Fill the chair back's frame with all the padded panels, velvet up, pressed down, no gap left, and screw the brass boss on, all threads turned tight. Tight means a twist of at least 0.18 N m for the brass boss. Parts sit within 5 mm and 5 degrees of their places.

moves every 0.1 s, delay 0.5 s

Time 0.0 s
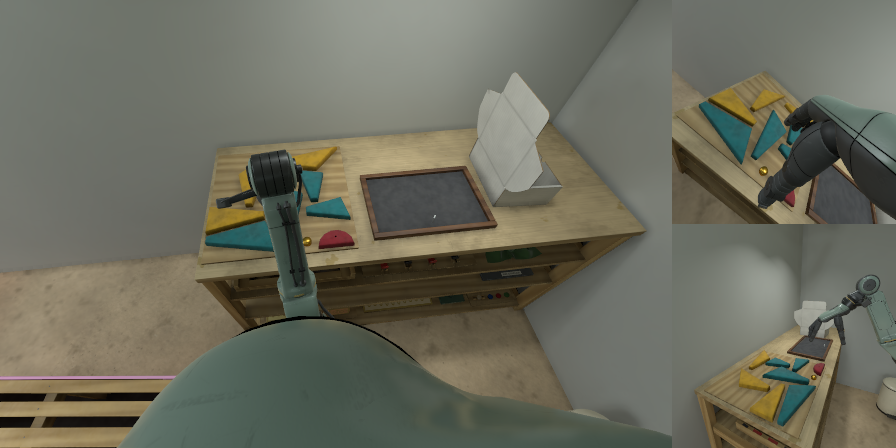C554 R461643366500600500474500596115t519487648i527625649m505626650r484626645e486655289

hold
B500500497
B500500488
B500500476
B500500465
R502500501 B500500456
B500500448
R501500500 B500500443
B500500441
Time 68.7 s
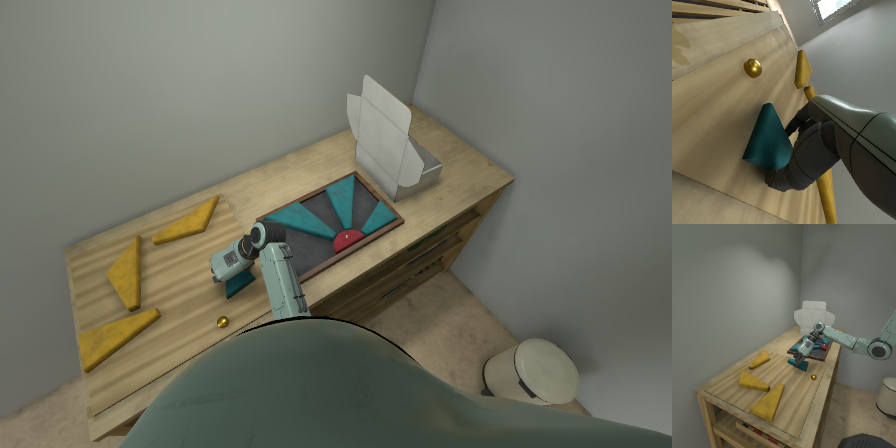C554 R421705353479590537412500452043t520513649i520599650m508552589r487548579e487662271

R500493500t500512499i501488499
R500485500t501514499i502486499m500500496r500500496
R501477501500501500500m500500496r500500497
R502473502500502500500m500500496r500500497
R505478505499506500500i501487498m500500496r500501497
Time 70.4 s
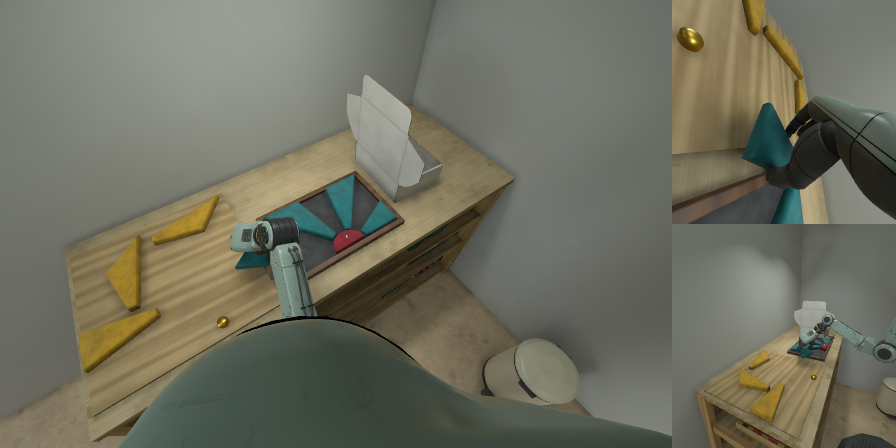C554 R446692369513591540405500531039t520516649i519595650m508554576r487552568e491664263

R536500495500531499500
R532503493500526499500
R525505493500521499500
R517506494500514499500
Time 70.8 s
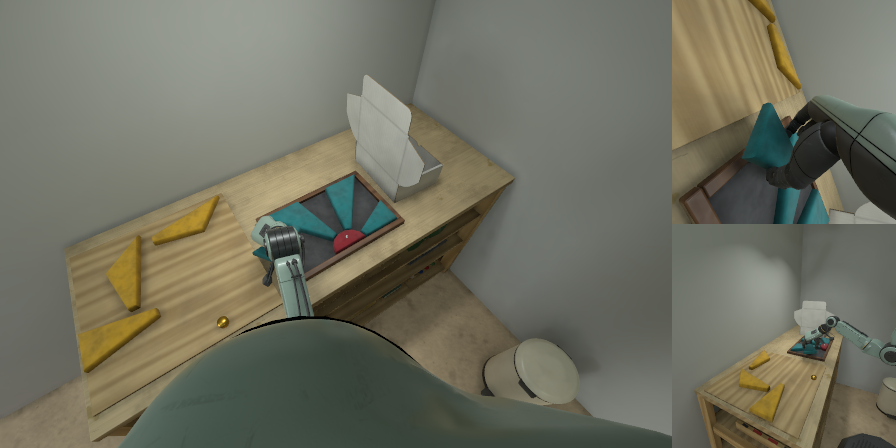C554 R461692370528591531426500568039t520516649i519595650m508554576r487552568e493665256

R509506496500507499500
R504505498500504499500
R502503499
R501501499
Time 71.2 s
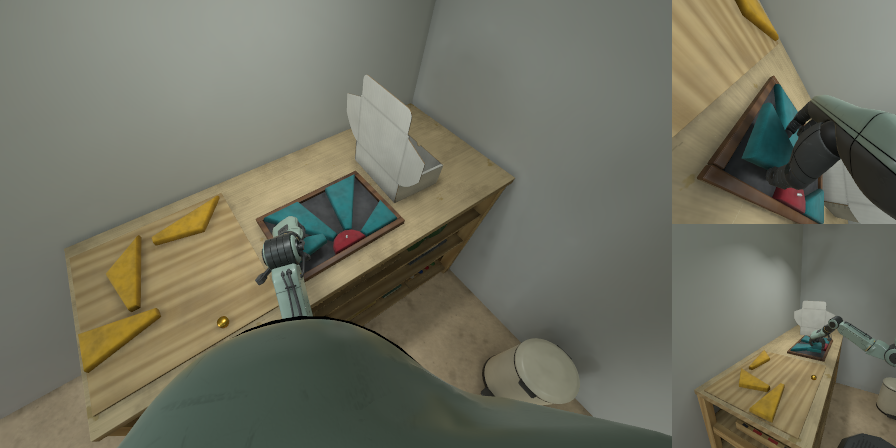C554 R475693367537591517459500591039t520516649i519595650m508554576r487552568e494665253

R501500499500500499500
hold
hold
R500503501
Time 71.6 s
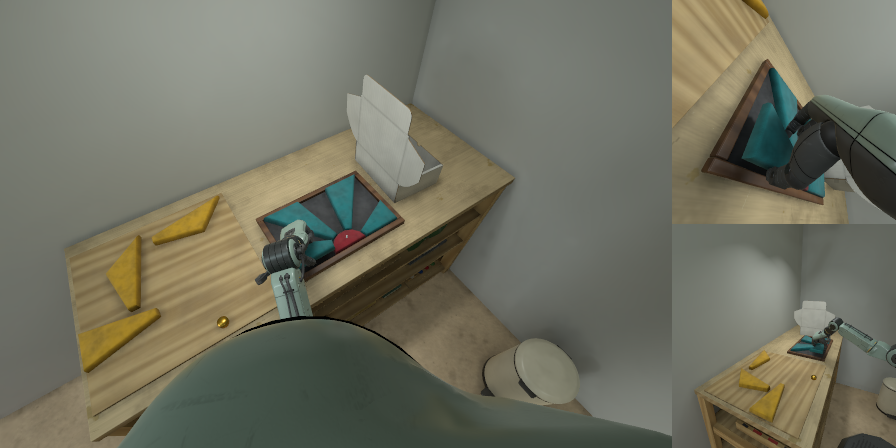C554 R478695365539591514466500594039t520516649i519595650m508554576r487552568e495665251

R500506502
R500509501
R500510500
R500511500
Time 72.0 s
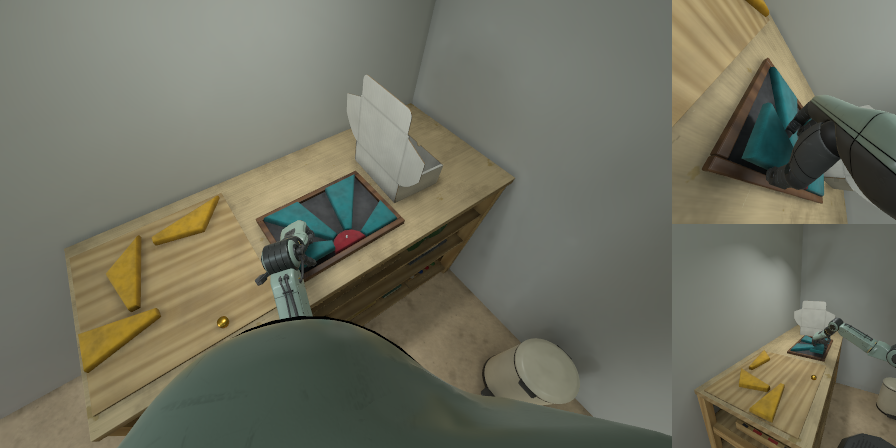C554 R478695365540591514466500594039t520516649i519595650m508554576r487552568e495665251

R500512500
R500509500
R500506500
hold
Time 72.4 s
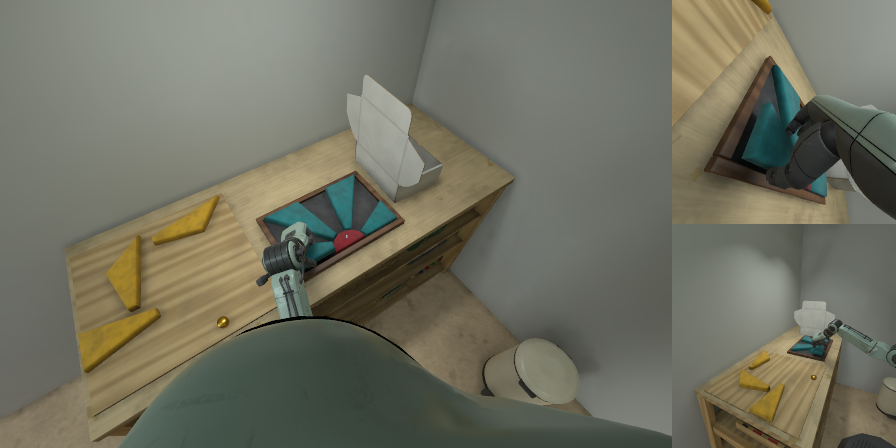C554 R478699366540590514466500594039t520516649i519595650m508554576r487552568e495665251

R499501499
Rt500514498r500500499
Rt500510499i501490499
Rt500503500i500497500r499500500
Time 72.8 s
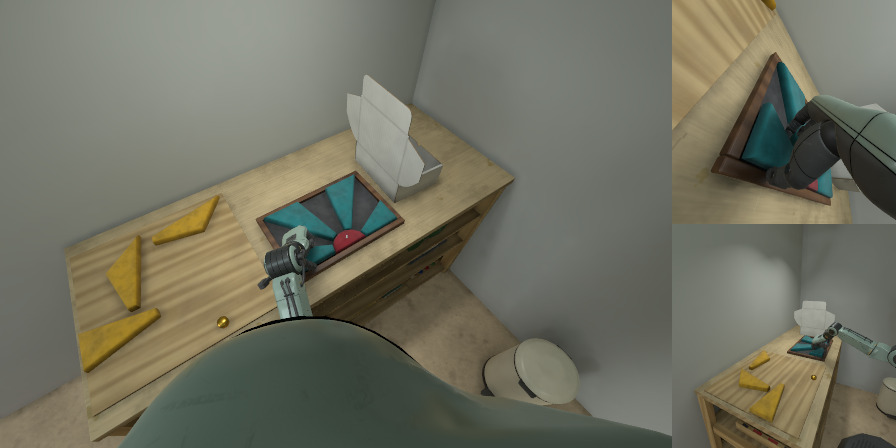C554 R478703366540590514466500594039t520516649i519595650m508554576r487552568e495665250

Rt500499500i500501500r500500501
hold
Rt500499500
Rt500499500i500501500
Rt500497500i500503500
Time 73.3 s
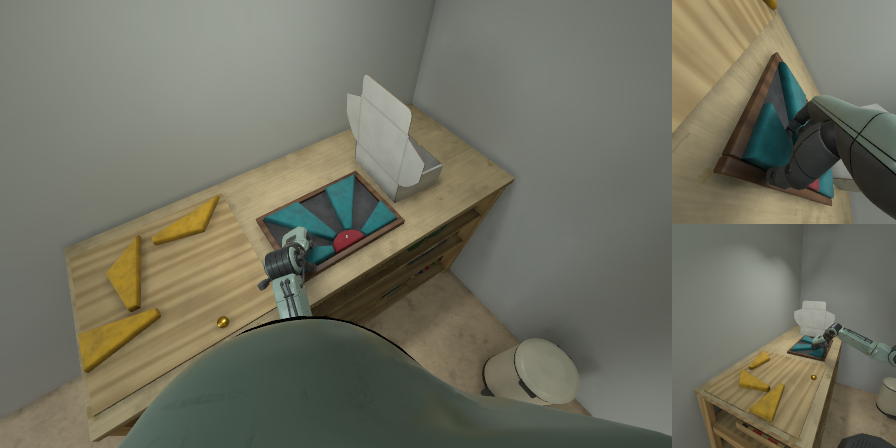C554 R478703365540590514466500594040t520516649i519595650m508554576r486552567e495665250

Rt500495500i500505500m500499504r500499503
Rt500497500m500500507r500497507
Rm500500507r500497508
R500499500m500500507r500499506
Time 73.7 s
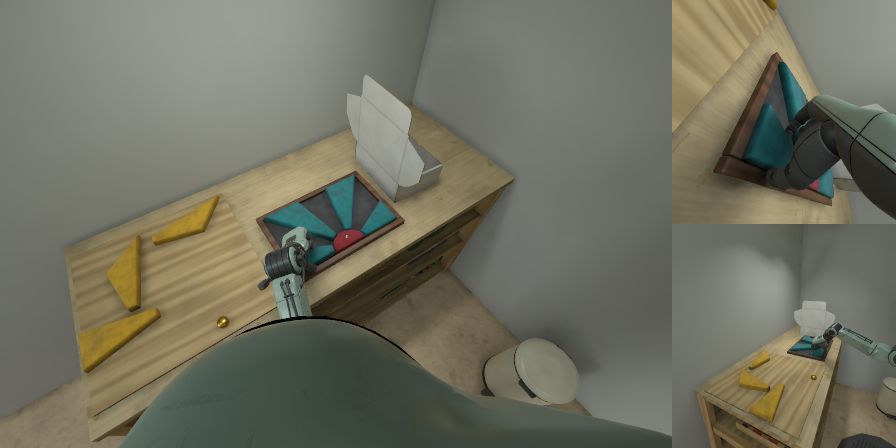C554 R478703365540591514466500594043t520514649i519597650m508554576r487552568e495665250

R500492500m500499506r500500504
R500485500m500499505r500500503
R500484502500500501500
R498486505501500501500
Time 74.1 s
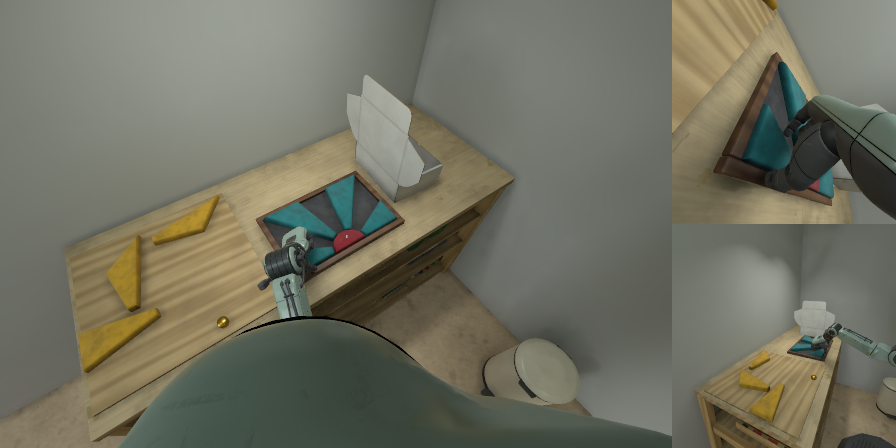C554 R478703365540591514466500594048t520510649i519602650m508553581r487549573e495665250

R494491512504500501500
R491497519506500502500
R491503520506500502500
R492505518505500502500
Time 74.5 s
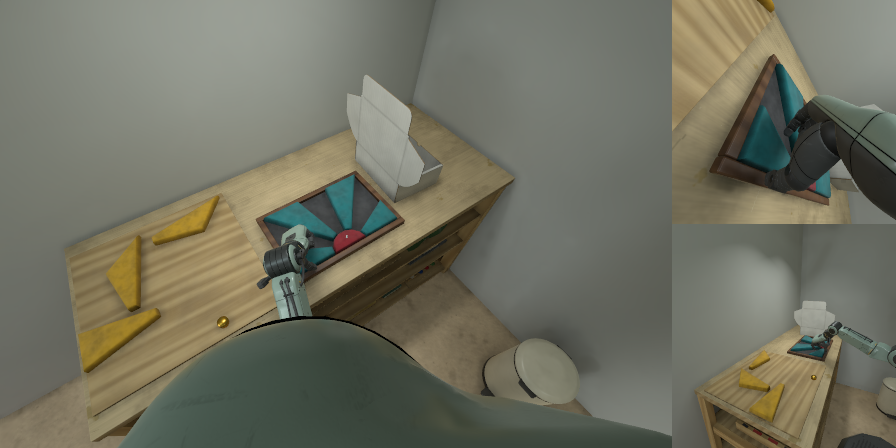C554 R478698366539591515466500594048t520510649i519602650m508552589r487549579e495665251

R495507510503500501500
R499508503
R500507499
R500506499
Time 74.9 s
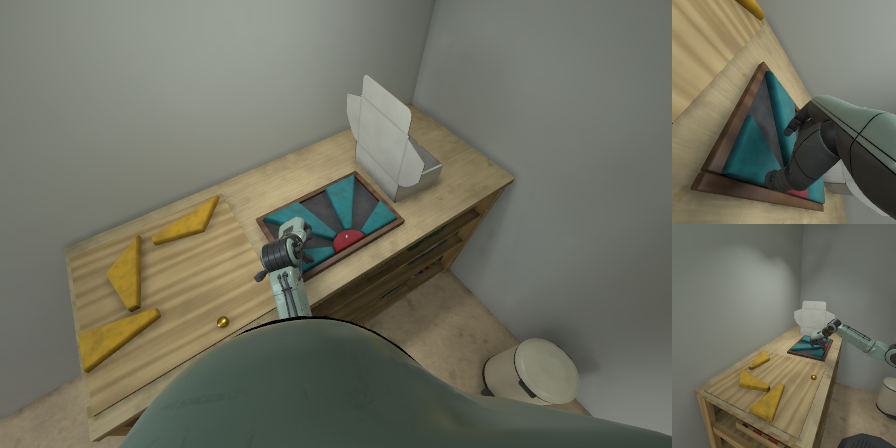C554 R475696372538590520466493594048t520510649i519602650m508552589r487549579e493665254

R501506500
hold
Rt503500500
Rt503500500
